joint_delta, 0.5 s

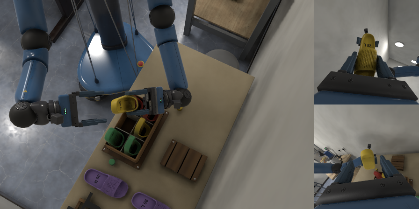R joints 5 49 68 -102 100 -42, 677 -47 448, 1 97 -26, 92 -11 -38, 76. L joints 2 36 46 121 -89 107, 658 43 372, 11 -85 51, -92 11 38, 57. Torso joints 745. Base. Camera 1005 59 1367, -31 7 -95, 21 98 0

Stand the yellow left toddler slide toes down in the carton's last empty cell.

R485497497493486497500 L501498504500501502498 B500500500
